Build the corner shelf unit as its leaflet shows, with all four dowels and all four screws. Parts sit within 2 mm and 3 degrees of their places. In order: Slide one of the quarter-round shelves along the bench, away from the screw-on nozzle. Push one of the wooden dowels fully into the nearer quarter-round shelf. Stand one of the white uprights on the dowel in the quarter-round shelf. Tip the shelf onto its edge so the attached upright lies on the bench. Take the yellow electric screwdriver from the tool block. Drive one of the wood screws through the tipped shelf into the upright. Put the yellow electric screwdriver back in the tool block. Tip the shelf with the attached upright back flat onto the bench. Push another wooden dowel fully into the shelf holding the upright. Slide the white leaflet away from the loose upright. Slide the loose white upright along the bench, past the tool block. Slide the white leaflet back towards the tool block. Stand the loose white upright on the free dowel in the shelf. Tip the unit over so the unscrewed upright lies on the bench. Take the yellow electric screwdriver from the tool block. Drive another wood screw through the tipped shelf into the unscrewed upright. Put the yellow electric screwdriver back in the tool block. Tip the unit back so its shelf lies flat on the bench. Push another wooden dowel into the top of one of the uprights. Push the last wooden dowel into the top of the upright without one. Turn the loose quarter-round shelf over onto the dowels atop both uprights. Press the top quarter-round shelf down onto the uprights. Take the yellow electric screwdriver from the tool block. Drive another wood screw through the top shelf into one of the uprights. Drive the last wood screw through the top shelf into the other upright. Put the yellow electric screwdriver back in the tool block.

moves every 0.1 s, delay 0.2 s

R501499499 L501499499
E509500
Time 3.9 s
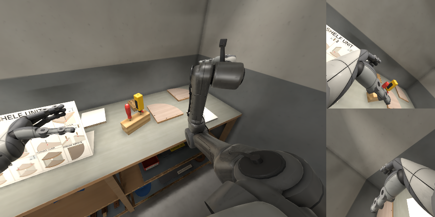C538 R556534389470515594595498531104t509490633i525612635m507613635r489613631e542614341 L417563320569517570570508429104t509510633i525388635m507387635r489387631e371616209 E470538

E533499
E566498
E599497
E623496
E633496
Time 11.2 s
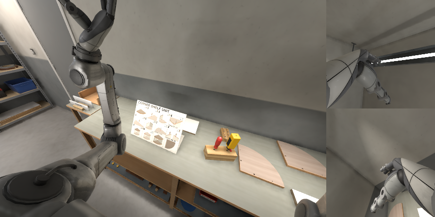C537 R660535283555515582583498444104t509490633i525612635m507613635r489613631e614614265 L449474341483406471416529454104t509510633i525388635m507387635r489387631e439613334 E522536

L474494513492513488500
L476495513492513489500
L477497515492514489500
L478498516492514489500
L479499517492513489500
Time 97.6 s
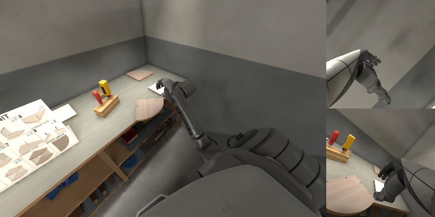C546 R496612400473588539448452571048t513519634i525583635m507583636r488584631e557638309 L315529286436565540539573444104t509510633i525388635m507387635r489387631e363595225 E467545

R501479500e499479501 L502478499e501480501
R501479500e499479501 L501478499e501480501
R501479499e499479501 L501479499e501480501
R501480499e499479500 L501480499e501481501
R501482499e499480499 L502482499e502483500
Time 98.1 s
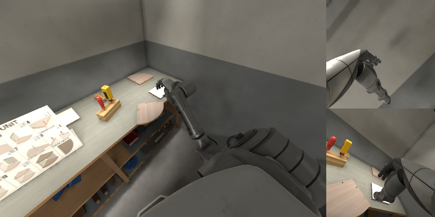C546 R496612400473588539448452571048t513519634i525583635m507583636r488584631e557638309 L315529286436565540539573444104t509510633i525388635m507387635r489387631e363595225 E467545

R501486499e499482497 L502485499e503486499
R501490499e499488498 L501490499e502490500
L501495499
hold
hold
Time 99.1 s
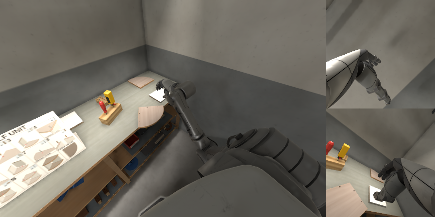C546 R496614400473588539448452571048t513519634i525583635m507583636r488584631e558640308 L315531286436565540539573444104t509510633i525388635m507387635r489387631e364597225 E467545

B518487530
B526482542
B533477553
B539473562
B543470570
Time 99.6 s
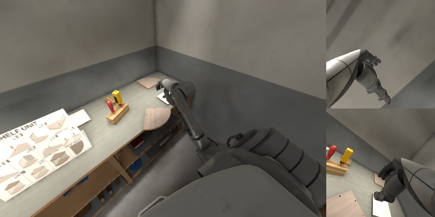C546 R496614401473588539448452571048t513519634i525583635m507583636r488584631e559640306 L315531287436565540539573444104t509510633i525388635m507387635r489387631e364598227 E467545

L502498499 B546469574
B548468577
B548468577
B546469575
B543471570
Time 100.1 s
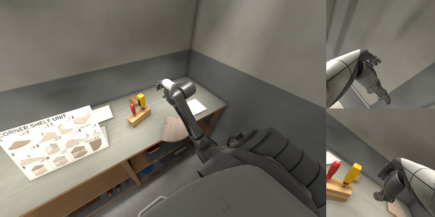C546 R496614400473588539448452571048t513519634i525583635m507583636r488584631e557640308 L315531286436565540539573444104t509510633i525388635m507387635r489387631e364597225 E467545

B539474563
B533477554
B526481543
B518486531
B511492518
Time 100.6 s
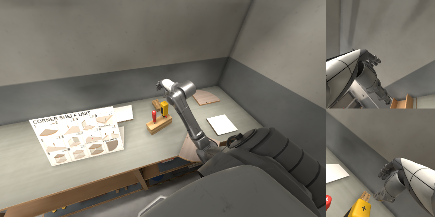C546 R496614399473588539448453571048t513519634i525583635m507583636r488584631e559640305 L316531286436565540539573444104t509510633i525388635m507387635r489387631e364597225 E467545

hold
hold
hold
hold
hold
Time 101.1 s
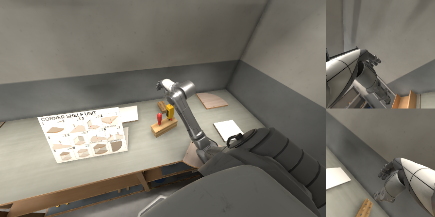C546 R496614400473588539448452571048t513519634i525583635m507583636r488584631e558640308 L316530286436565540539573444104t509510633i525388635m507387635r489387631e364597225 E467545

hold
hold
hold
hold
hold
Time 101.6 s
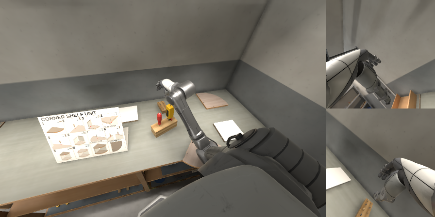C546 R496614400473588539448452571048t513519634i525583635m507583636r488584631e558640308 L316531286436565540539573444104t509510633i525388635m507387635r489387631e364597225 E467545

Ri500501500
Rt499495501i499507501m499491496r500496499
Rt497485502i496517502m499473480r499481490
Rt496477500i494524500m499468463r500461466
Rt496477498i493521498m501475452r501465448
Ri498512497m500491468r502480457
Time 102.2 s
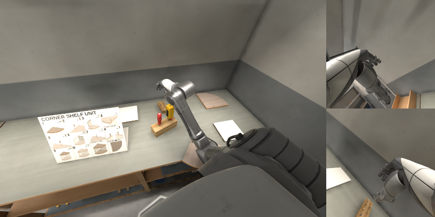C546 R496614400473588539448452571052t512513635i523591637m506572630r488577629e558640308 L316531286436565540539573444104t509510633i525388635m507387635r489387631e364597225 E467545

Ri497504498m501497486r501497474
Rm500499494
Rr500501495
R501500501500498499500t501504501i499500500
R502500505498493497500t501508501i500497500
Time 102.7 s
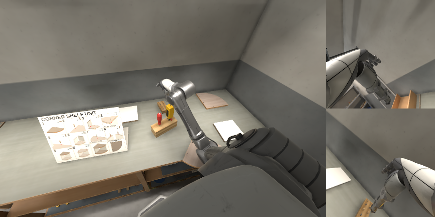C546 R496614400473588539448452571071t509490633i516608636m506547582r489543573e558640308 L316531286436565540539573444104t509510633i525388635m507387635r489387631e364597225 E467545

R504500509497489495500t502510501i500494500
R506501512496486494500t502511500i500491500
R506501513496484494500t501509500i500491499
R505501513496483494500t502509497i500491496
R505502512496483493500t502509494i500491493
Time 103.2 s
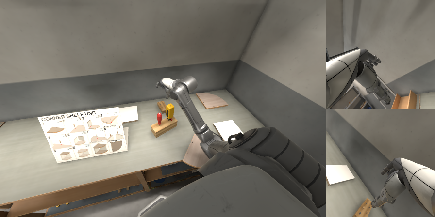C546 R497615403474591532435459564056t510501634i516601636m506547580r489543571e565634316 L316531286436565540539573444104t509510633i525388635m507387635r489387631e364597225 E467545

R504503512496483493500t502510491i500491491
R504504512496483493500t502510490i500490491
R504506513496484493500t502510493i501490494
R504508513496484493500t502509497i501490498
R504510512496483493500i501490500
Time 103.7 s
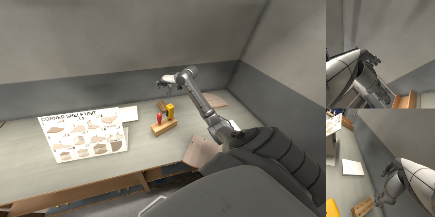C546 R499617410479597516412475540030t514518624i516583625m506547580r489543571e574618333 L316531286436565540539573444104t509510633i525388635m507387635r489387631e364597225 E467545

R504513512496483493500t501504500i501490500
R504519512496484493500i501495500
R504527511496486494500t501503500i501496500
R503538508497488495500t500504500i500498500
R502547505498491496500t501505500
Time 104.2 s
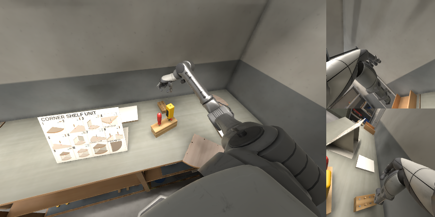C546 R501626417489599504401489513016t516526622i518570624m506546580r489543571e571607344 L316530286436565540539573444104t509510633i525388635m507387635r489387631e364597225 E467545

R501551502t501505500
R500551500t500502500i500497499
R501549499t500507498i501491497m500501498r500500498
R500542499t500502500i500499500m500501501r500500501
R500531499r500500501
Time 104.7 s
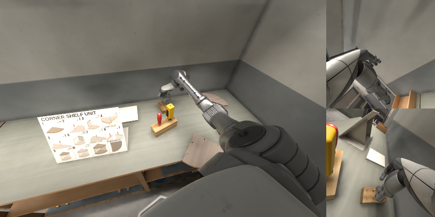C546 R502652419493600499400493503009t517532622i518568624m506546580r489543571e566611342 L316530286436565540539573444104t509510633i525388635m507387635r489387631e364597224 E467545

R500519498m500500502r500500501
R501508499
hold
hold
hold
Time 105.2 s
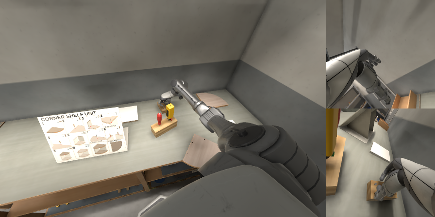C546 R502665419494600500400494503007t517534622i518568624m506547580r489543572e563613341 L316531286436565540539573444104t509510633i525388635m507387635r489387631e364597224 E467545

R504500501
R508501503
R510502504
R510501503501499500500
R507500502
hold
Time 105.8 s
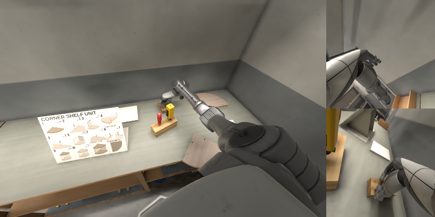C546 R504666420493600500400493503007t517534622i518568624m507547580r489543571e564612342 L316531286436565540539573444104t509510633i525388635m507387635r489387631e364597224 E467545

hold
hold
R501503499500501499500
R501507499
R501509498
R500509498
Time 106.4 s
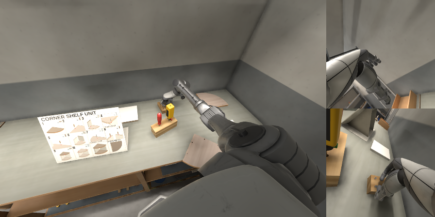C546 R506666421494600501400494503007t517534622i518568624m507547580r489543571e564612342 L316530286436565540539573444104t509510633i525388635m507387635r489387631e364597224 E467545

R500509499
R500507499
R500505499
R500503498
hold
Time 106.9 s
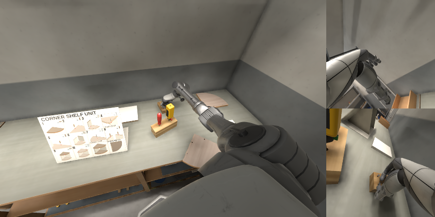C546 R506672421494600501400494503007t517534622i518568624m507547580r489543571e562613342 L316530286436565540539573444104t509510633i525388635m507387635r489387631e364597224 E467545

hold
R501499499t500499500
hold
hold
hold
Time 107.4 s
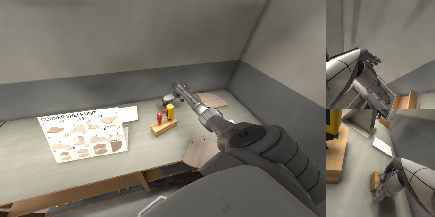C546 R506673421494600501400494503007t517534622i518568624m507547580r489543571e562613342 L316530286436565540539573444104t509510633i525388635m507387635r489387631e364597224 E467545

hold
hold
hold
hold
hold
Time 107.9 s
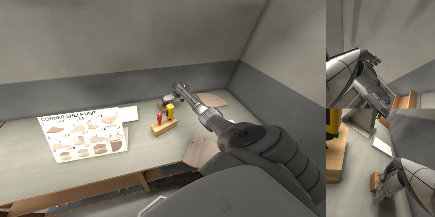C546 R506673421494600501400494503008t517533622i518568624m507547580r489543571e562613342 L316530286436565540539573444104t509510633i525388635m507387635r489387631e364597224 E467545

hold
hold
hold
hold
Ri500499500
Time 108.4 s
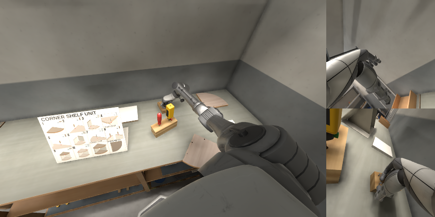C546 R506673421494600501400494503008t517533622i518568624m507547580r489543571e562613342 L316530286436565540539573444104t509510633i525388635m507387635r489387631e364597224 E467545

Rt500503500i500496500
Rt501504500i501495500
Rt501504500i501495500
Rt501504500i501495500
Rt501504500i500495500
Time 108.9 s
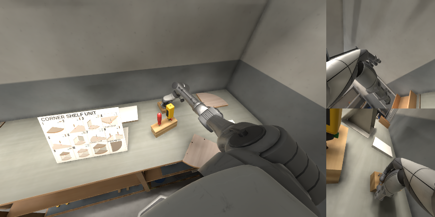C546 R506673421494600501400494503004t517535622i519565624m507547580r489543571e562613342 L316530286436565540539573444104t509510633i525388635m507387635r489387631e364597224 E467545

Rt501504500i500495500
Rt500501500i500497499
Rt500502499i500497498m500500499r500500499
Rt500504498i501495497m500500497r500500497
Rt500503499i500497499m500500496
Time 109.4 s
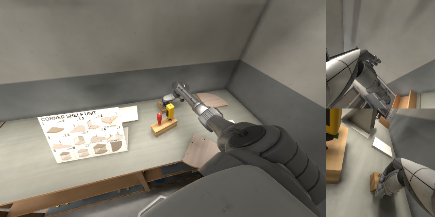C546 R506672421494600501400494503000t518539622i519560624m507547580r489543571e562613342 L316531286436565540539573444104t509510633i525388635m507387635r489387631e364597225 E467545

Rr500500497
Rm500500497r500500497
Rt500503499m500500497r500501497
hold
hold
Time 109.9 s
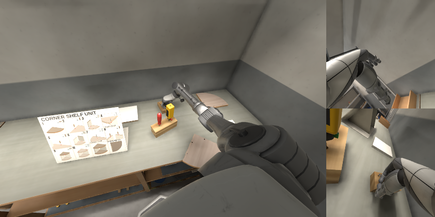C546 R506673421494600501400494503000t518539622i519559624m507547575r489544567e562613342 L316530286436565540539573444104t509510633i525388635m507387635r489387631e364597225 E467545

R501495499
R501489499
R500482499
R500477499
R501468499
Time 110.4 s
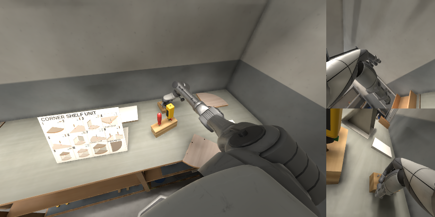C546 R506669421495600501400495503000t518539622i519559624m507547574r489544566e563613342 L316530286436565540539573444104t509510633i525388635m507387635r489387631e364597224 E467545

R501458499e504492505
R500451499
R500449499
R501448499t500504499i501496498m500501499r500500499
R500447499t500505499m500501498r500501498
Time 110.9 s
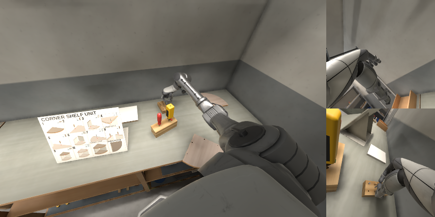C546 R506647421495600501400495503000t518539622i519559624m507547574r489544565e568609344 L316531286436565540539573444104t509510633i525388635m507387635r489387631e364597224 E467545

R501449499t500505498i501495497m500501497r500501497
R500452498t500506498m500500497
R500461498t500505498m500500497r500501498
R501471499t500503499i501497499m500501498r500501498
R501483499t500503499m500501498
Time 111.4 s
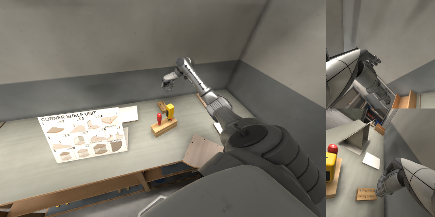C546 R506624421495600501400495503000t519543621i520556622m507548570r489545563e570601348 L316531286436565540539573444104t509510633i525388635m507387635r489387631e364597224 E467545

Rt500500502i500500502m500499511r500497510
R500498499t500502502i499499502
Rt500503501i499499501
Rt500502499i500497499r500500502
Rt501504498i501496497m500500498r500501498
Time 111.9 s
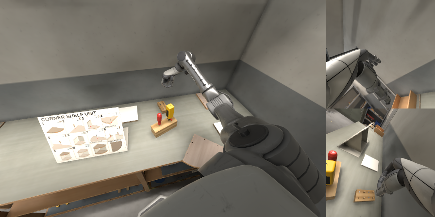C546 R506618421494600501400494503000t518543623i520557625m507547579r489543570e571598350 L316531286436565540539573444104t509510633i525388635m507387635r489387631e364597224 E467545

Rm500500497r500500497
Ri501496498m500500497r500500497 B500498497
Rm500500497r500500497 B500489488
Rm500500497 B499478477
Rr500501498 B499475475
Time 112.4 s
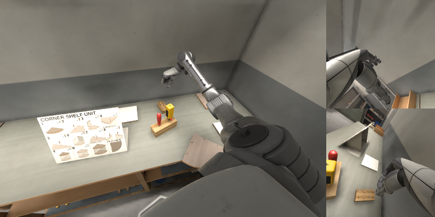C546 R506618421495600501400495503000t519544622i520556624m507547577r489543568e570598350 L316531286436565540540573444104t509510633i525388635m507387635r489387631e364597224 E467545

B500483483
hold
Rt500503499
R490494492i500497499
Rm500500499
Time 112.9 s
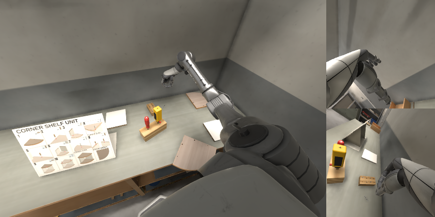C546 R505619420494600500400494503000t519544622i520556624m507547574r489544566e567598348 L315529286435565539539573444104t509510633i525388635m507387635r489387631e361597222 E467545

hold
Ri501497498
hold
Rt501502499i501498498
hold
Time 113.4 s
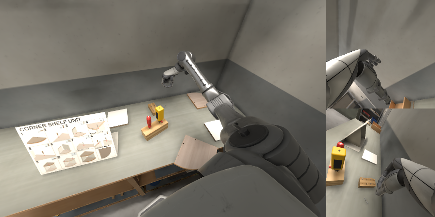C546 R506618421494600501400494503000t518544622i520556624m507547573r489544566e570598349 L316530286435565540539573444104t509510633i525388635m507387635r489387631e364597224 E467545

hold
R500500498 L500501498
R501505499e497505501 L502505499e501506501
R501511500e497511502 L502510500e500512502
R501516499e497516502 L501515500e500516502
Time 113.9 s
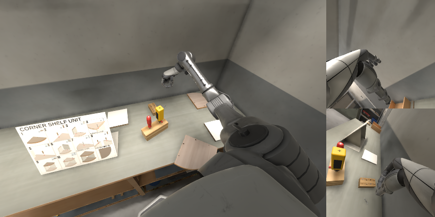C546 R506618421494600501400494503000t519544622i520556623m507547573r489544566e571598350 L316531286436565540539573444104t509510633i525388635m507387635r489387631e364598224 E467545

R500519499e497519501 L500519499e501520501
R500523499e497521500 L500524498e502525500
R500525498e498522500 L500526498e502526500
R501523498i500498499e498522501 L500524498e502524500
R501521499e497521501 L501521498e501522501
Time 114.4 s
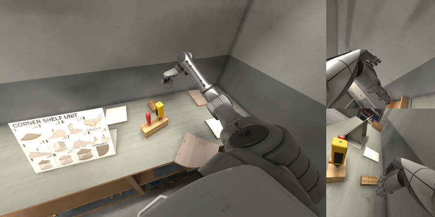C546 R506619421494600501400494503000t519544622i520556623m507547573r489544566e570597350 L316532286436565540539573444104t509510633i525388635m507387635r489387631e365597224 E467545

R501518499e497519502 L501518499e500519502
R500519499t500501499e497519502 L501519499e500520502
R500520499e497520502 L500520499e500521501
R500521499e497521501 L500521498e500522501
R500519499e497520502 L500519498e500521501
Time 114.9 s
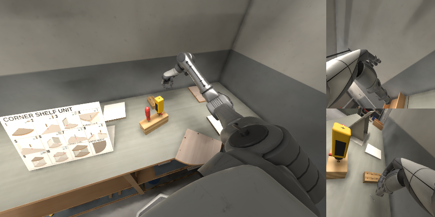C546 R506620421494600501400494503000t518543622i520556623m507547573r489544566e570598349 L316533286436565540539573444104t509510633i525388635m507387635r489387631e365598224 E467545

R501519499e497520501 L501520499e500521501
R501519499t500502499e498520501 L501519499e500520502
R500520499e498520501 L501519499e500521502
R500519499e497520501 L500520498e500521501
R500520499e497521501 L500522498e501523500
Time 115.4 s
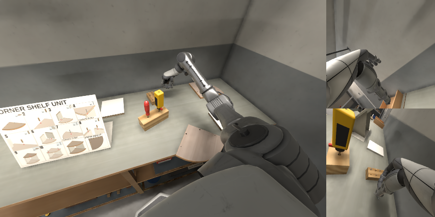C546 R506620421494600501400494503000t518543622i520556623m507547573r489544566e570598349 L316532286435565540539573444104t509510633i525388635m507387635r489387631e365598224 E467545

R500520498e498521501 L500521499e500522501
R501521498e498521501 L501520499e500522502
R501521499e498521501 L501520499e501522502
R500520499e497520501 L501520499e501522501
R500518499e497519501 L500519499e500520501
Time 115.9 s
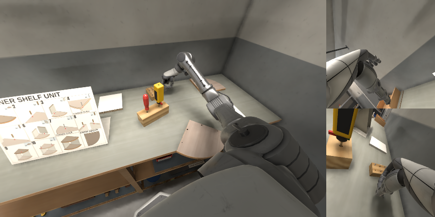C546 R506620421494600501400494503000t518543622i520556623m507547573r489544566e571598350 L316532286435565540539573444104t509510633i525388635m507387635r489387631e365598224 E467545

R500515499e497518502 L500516498e499518502
R501511499e498515503 L500511498e498514503
R501505499e498508502 L501506499e498507502
Le500503501
R500499499t500502500 L501499498
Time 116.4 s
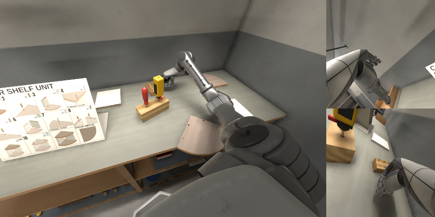C546 R506618421494600501400494503000t518543622i520556623m507547573r489544566e570598350 L316531286436565540539573444104t509510633i525388635m507387635r489387631e364597225 E467545

hold
hold
hold
R500491502498502500500t500501499i500499499m500500501
R500482506495505501500t499496500i499505500m500500502r500499502
R499471510491509501500t498490500i498512500m500499504r500499505
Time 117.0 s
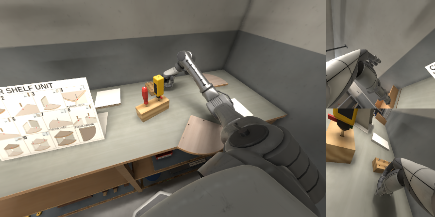C546 R506618421494600501400494503000t518543622i520556623m507547573r489544566e570598350 L316531286436565540539573444104t509510633i525388635m507387635r489387631e364597225 E467545

R498463514489511501500t498488500i498514500m500499504r500499505
R498459516488512502500m500499504
R499458516488513502500t499496500
R499459516488513502500i500501500m499501502
R499463516488513501500i500499500
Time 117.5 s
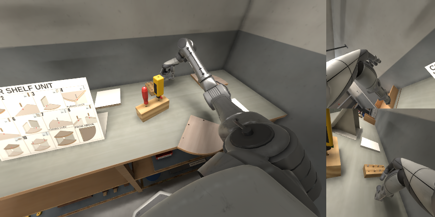C546 R505603427491599485402494520010t517532622i518570623m507546578r489543571e564586357 L316531286435565540539573444104t509510633i525388635m507387635r489387631e364597225 E467545

R500476518488512501500t500501500
R502492518489511501500
R503516515493508501500
R504536512
R505546508500501500500
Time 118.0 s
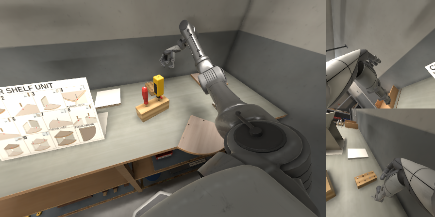C546 R505588437482592464410500544011t517532622i518571623m506547580r489543571e553567364 L316531286435565540539573444104t509510633i525388635m507387635r489387631e364597225 E467545

R504544506
R503534504
R502522502
R501510499
hold
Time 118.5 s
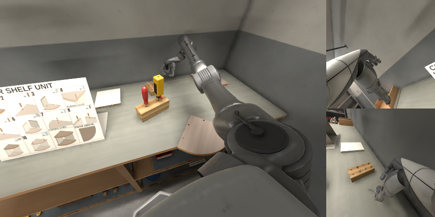C546 R507608441481591463411500545010t517532622i518571623m506547580r489543571e549568364 L316531286436565540539573444104t509510633i525388635m507387635r489387631e364597224 E467545

hold
hold
hold
R500499497
R501499496
R501499495
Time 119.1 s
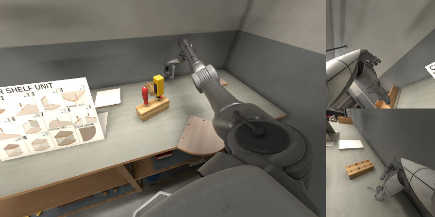C546 R507611442482591464411500545010t517532622i518571623m506547580r489543571e548568364 L316531286436565540539573444104t509510633i525388635m507387635r489387631e364597224 E467545

hold
hold
hold
R498505495
R496512493
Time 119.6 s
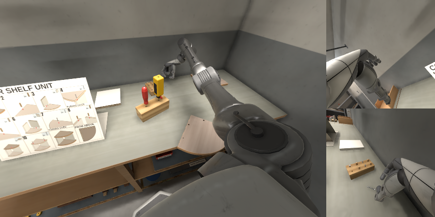C546 R507611441482591464411500545010t517532622i518571623m506547580r489543571e549570364 L316531286436565540539573444104t509510633i525388635m507387635r489387631e364597224 E467545

R495518490
R494521489
R494522490500501500500
R495519493
R498516495
